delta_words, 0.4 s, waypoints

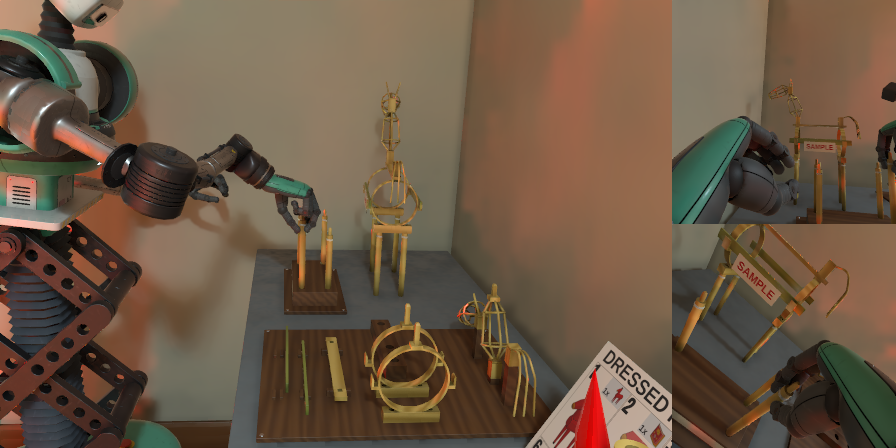R -63 345 1240, 23 97 5, 95 -24 22, 6, tips 15 36 124, 24 57 125, 6 56 125, -10 42 58, -21 39 53. L -291 328 1461, 83 35 -43, -53 73 -43, 13, tips 15 -33 124, 21 -61 125, 4 -61 125, -12 -62 122, -28 -63 109. Base. Camera 524, 1 26 97, 100 -4 0

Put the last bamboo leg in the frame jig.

R down 6 close 6t501508497i498495499m500498499r500500500l501500500 L right 0 open 1t500500500i500500500m500500499r500501500
